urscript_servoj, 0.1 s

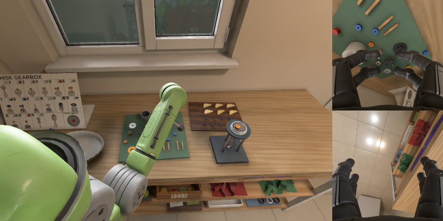R joints 30 0 95 23 108 162 28, 473 -426 185, 0 0 -100, 64 77 0, 126, tips 18 -74 147, 18 74 147, -18 74 147, -18 -74 147. L joints 2 -26 97 42 40 -141 39, 484 272 116, 4 25 -97, -99 14 0, 26, tips 19 21 130, 18 -21 131, -18 -21 130, -18 21 130. Torso joints 700. Base. Head 28 46. Camera 104 37 709, 61 33 -72, 47 -88 0
servoj([0.5276, 0.0036, 1.6509, 0.3983, 1.8853, 2.8206, 0.4817]) # right
rq_move(0) # right
set_thumb([0.018, -0.074, 0.147]) # right
set_index([0.018, 0.074, 0.147]) # right
set_middle([-0.018, 0.074, 0.147]) # right
set_ring([-0.018, -0.074, 0.147]) # right
servoj([0.0298, -0.4526, 1.6844, 0.7410, 0.6900, -2.4654, 0.6882]) # left
rq_move(203) # left
set_thumb([0.019, 0.021, 0.130]) # left
set_index([0.018, -0.021, 0.131]) # left
set_middle([-0.018, -0.021, 0.130]) # left
set_ring([-0.018, 0.021, 0.130]) # left
set_torso([0.700])
set_base([0.000, 0.000, 0.0000])
set_head([0.4887, 0.7986])

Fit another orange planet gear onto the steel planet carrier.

servoj([0.1427, -0.4816, 1.6844, 0.7202, 0.6864, -2.4675, 0.8865]) # left
rq_move(202) # left
set_index([0.018, -0.021, 0.130]) # left
set_ring([-0.018, 0.020, 0.130]) # left
set_base([0.000, 0.000, -0.0001])
